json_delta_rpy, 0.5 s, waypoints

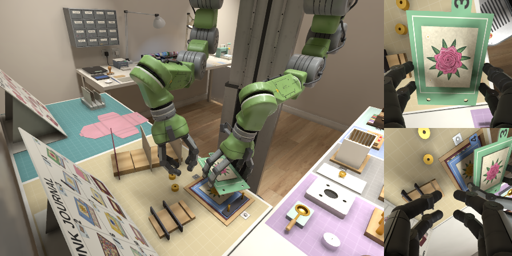R 513 -19 141, -7 33 -94, -66 69 29, 17, tips 18 -16 146, 18 17 147, -18 16 146, -18 -17 147. L 425 80 84, 5 -17 -98, -82 56 -14, 105, tips 18 61 147, 18 -60 147, -18 -60 147, -18 60 147. Base. Camera 902 216 518, -76 -42 -49, -50 86 5

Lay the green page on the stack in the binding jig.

{"right": {"position": {"x": 52.4, "y": -15.9, "z": -60.8}, "rotation": {"roll": -17.6, "pitch": -5.5, "yaw": 23.4}, "thumb": {"thumb_x": 0.0, "thumb_y": 0.5, "thumb_z": 0.0}, "index": {"index_x": 0.0, "index_y": 0.1, "index_z": -0.3}, "middle": {"middle_x": 0.0, "middle_y": 0.1, "middle_z": 0.0}, "ring": {"ring_x": 0.0, "ring_y": -0.2, "ring_z": 0.1}}, "left": {"position": {"x": -1.8, "y": -26.1, "z": -29.7}, "rotation": {"roll": 9.9, "pitch": 2.7, "yaw": 17.8}, "grip": 0.71, "thumb": {"thumb_x": 0.0, "thumb_y": -3.0, "thumb_z": 0.5}, "index": {"index_x": 0.0, "index_y": 7.4, "index_z": 1.0}, "middle": {"middle_x": 0.0, "middle_y": 6.5, "middle_z": 0.9}, "ring": {"ring_x": 0.0, "ring_y": -8.9, "ring_z": 1.7}}, "base": {"forward": -0.2, "left": 0.0, "turn_left": 0.0}}
